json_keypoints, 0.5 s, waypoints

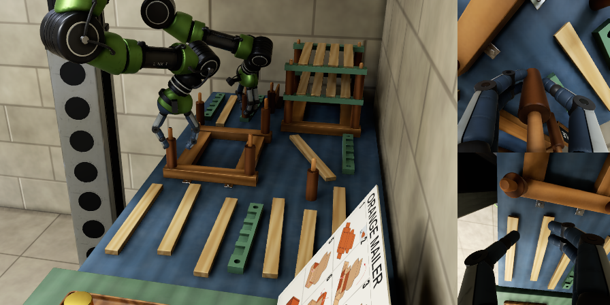R 133 -132 133, 1 -1 -100, 100 1 1, 43, tips 0 -31 145, 12 30 146, -12 30 146. L 356 295 70, -3 6 -100, -45 89 7, 21, tips 0 20 145, 12 -18 147, -12 -19 146. Base. Camera 196 -1380 688, 5 90 -43, 100 -6 0
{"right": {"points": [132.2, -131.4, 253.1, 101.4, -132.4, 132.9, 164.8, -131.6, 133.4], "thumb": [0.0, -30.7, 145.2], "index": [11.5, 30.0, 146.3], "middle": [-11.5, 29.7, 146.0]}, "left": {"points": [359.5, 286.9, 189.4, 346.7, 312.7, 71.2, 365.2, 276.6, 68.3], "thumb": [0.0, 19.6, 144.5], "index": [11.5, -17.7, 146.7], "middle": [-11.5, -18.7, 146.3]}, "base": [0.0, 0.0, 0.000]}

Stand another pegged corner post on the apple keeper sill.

{"right": {"points": [185.7, -223.5, 215.5, 159.0, -226.5, 94.3, 222.5, -224.5, 96.9], "thumb": [0.0, -30.3, 145.0], "index": [11.5, 30.4, 146.2], "middle": [-11.5, 29.8, 146.0]}, "left": {"points": [273.5, 260.5, 224.1, 269.1, 274.2, 104.3, 277.6, 250.5, 103.9], "thumb": [0.0, -0.4, 136.5], "index": [11.5, 0.3, 139.6], "middle": [-11.5, -1.7, 140.3]}, "base": [-0.2, 0.0, 0.000]}
